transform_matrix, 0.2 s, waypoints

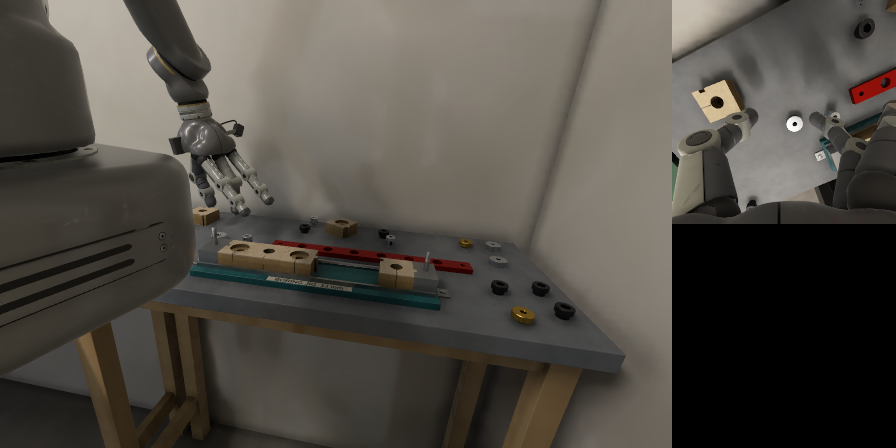R 485 251 76, 17 -9 -98, -18 -98 6, 70, tips 0 -48 176, 30 124 157, 0 46 178, -30 125 157. Base. Camera 15 -262 268, 85 41 -33, 45 -89 5
matrix: 0.968 -0.178 0.174 0.485 -0.164 -0.982 -0.094 0.251 0.188 0.062 -0.980 0.076; gripper: 0.070; thumb: 0.000 -0.048 0.176; index: 0.030 0.124 0.157; middle: 0.000 0.046 0.178; ring: -0.030 0.125 0.157
base: 0.000 0.000 0.000

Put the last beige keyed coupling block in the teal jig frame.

matrix: 0.983 0.063 0.170 0.500 0.071 -0.996 -0.044 0.303 0.167 0.055 -0.984 0.075; gripper: 0.071; ring: -0.030 0.124 0.157
